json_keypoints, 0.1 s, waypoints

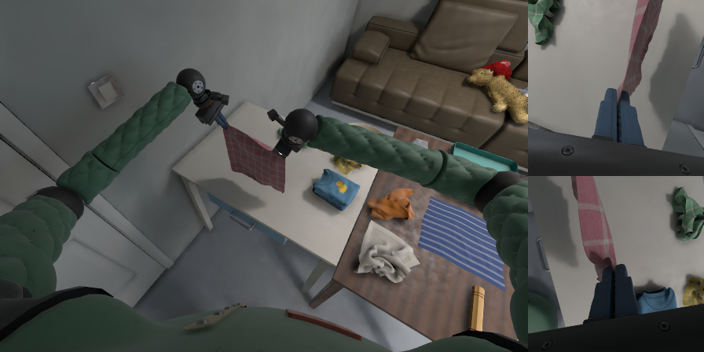R 695 2 1097, 43 20 -88, 83 -46 30, 2. L 806 226 1084, 16 -36 -92, -87 39 -30, 2. Base. Head 6 53. Camera 139 9 1689, 59 6 -81, 10 -100 0
{"right": {"points": [643.4, -22.1, 1202.7, 686.1, 7.3, 1093.9, 704.4, -2.8, 1100.5]}, "left": {"points": [787.0, 268.6, 1194.3, 796.6, 230.2, 1080.4, 815.5, 221.7, 1087.0]}, "base": [0.0, 0.0, 0.000], "head": [0.099, 0.929]}

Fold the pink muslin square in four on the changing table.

{"right": {"points": [639.1, -19.6, 1195.4, 680.8, 9.7, 1086.0, 701.8, -2.5, 1093.7]}, "left": {"points": [785.7, 272.3, 1199.2, 797.6, 236.0, 1085.0, 815.0, 228.0, 1091.1]}, "base": [0.5, 0.4, 0.000], "head": [0.093, 0.931]}
